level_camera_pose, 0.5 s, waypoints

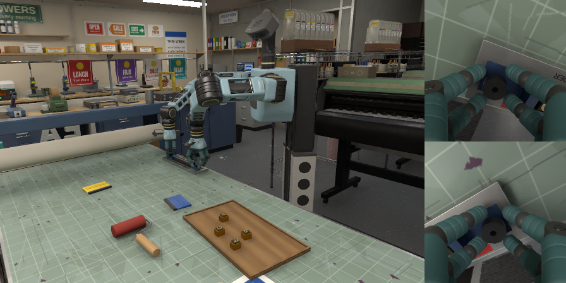R -232 477 1553, 0 100 0, -16 0 99, 15, tips 18 -16 131, 19 15 131, -19 17 131, -19 -17 131. L -79 476 1360, 0 100 0, -85 0 52, 19, tips 18 18 131, 19 -17 131, -19 -17 131, -19 17 131. Base. Camera 514, -1 26 97, 100 3 0
R442619638500600500484500599015t500500500i500500500m500500500r500500500 L480619590500600500415500552019t500500500i500500500m500500500r500500500 B500500500

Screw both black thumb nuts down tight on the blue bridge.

R442619638500600500402500518016i500501500m500499500r500501500 L480619590500600500422500438016t500499500i500501500m500501500r500499500
